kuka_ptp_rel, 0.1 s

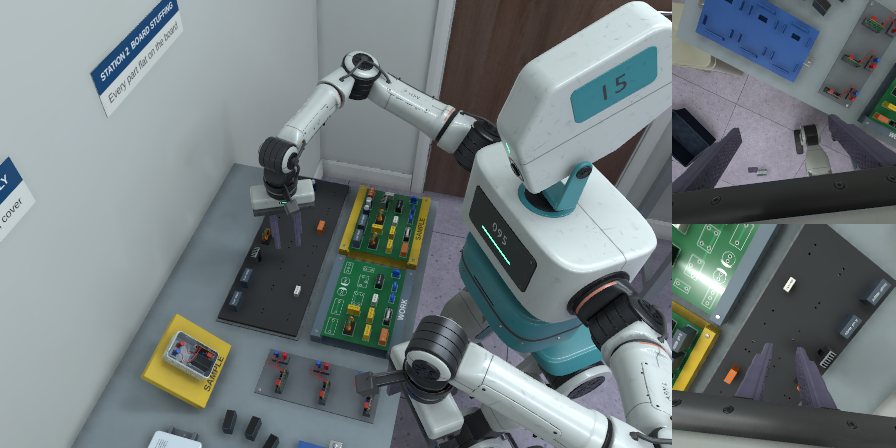R joints 116 48 -112 93 -73 87 -39, 489 -274 70, 0 1 -100, 99 -17 -1, 34. L joints 127 48 -102 97 -64 102 -131, 436 251 190, 0 0 -100, 0 -100 0, 128. Torso joints 258. Base. Camera 659 508 1040, -23 -62 -75, -94 34 0

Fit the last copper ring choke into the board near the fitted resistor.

R: PTP_REL {A1 -0.45, A2 0.22, A3 -0.55, A4 -3.38, A5 -0.46, A6 0.43, A7 2.85}
